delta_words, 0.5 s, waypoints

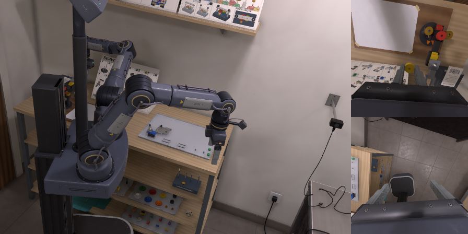R 248 776 1032, 0 100 0, 1 0 -100, 110. L -455 935 1881, 0 100 0, -96 0 28, 25. Base. Camera 1136, 7 52 85, 99 -13 0

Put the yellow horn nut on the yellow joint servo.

R left 1 tipaway 0 L left 77 up 3 away 21 ccw 14 close 12 B500500500
